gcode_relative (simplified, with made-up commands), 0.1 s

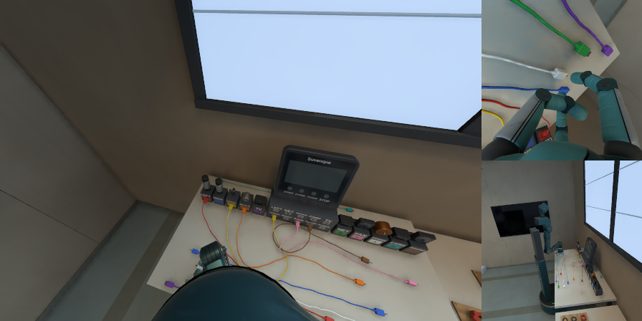R 294 123 44, 21 52 -83, 31 77 56, 38, tips 0 29 107, 22 13 153, -22 13 153. Base. Head -8 45. Camera 110 -12 848, 70 -10 -71, -14 -99 0

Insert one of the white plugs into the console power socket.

G91 G1 X0.3 Y0.7 Z-9.0 A-0.1 B-0.5 C-0.9 S37.8
